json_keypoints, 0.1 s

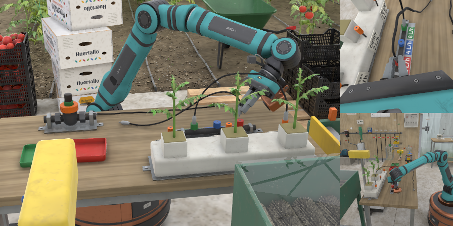R 623 592 86, 38 -59 -71, -84 -54 0, 11. Camera 1975 479 705, -90 -8 -43, -9 100 -1
{"arm": {"points": [576.6, 663.7, 170.9, 635.6, 600.8, 86.1, 609.7, 584.0, 86.1]}}

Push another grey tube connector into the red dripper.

{"arm": {"points": [577.1, 664.9, 161.7, 631.7, 599.2, 76.8, 614.7, 588.1, 76.9]}}
